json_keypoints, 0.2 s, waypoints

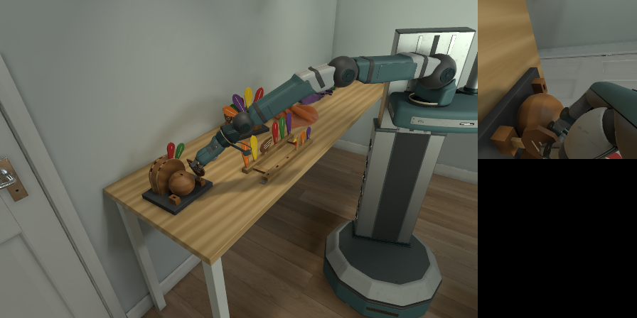R 418 -764 103, -23 -61 -76, 91 -41 6, 2, tips 16 35 124, 24 51 126, 6 53 124. Base. Camera 1193 -323 653, -81 -29 -52, -30 95 -7
{"arm": {"points": [445.0, -690.4, 193.6, 407.6, -759.3, 102.1, 427.5, -768.3, 103.4], "thumb": [15.5, 35.3, 124.4], "index": [23.9, 51.1, 125.9], "middle": [6.4, 53.2, 124.3]}, "base": [0.0, 0.0, 0.000]}

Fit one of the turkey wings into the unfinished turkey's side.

{"arm": {"points": [445.4, -690.6, 190.7, 408.7, -759.9, 99.4, 426.8, -768.2, 100.5], "thumb": [18.5, 45.2, 121.4], "index": [23.7, 50.7, 124.8], "middle": [6.0, 49.5, 122.5]}, "base": [0.0, 0.0, 0.001]}
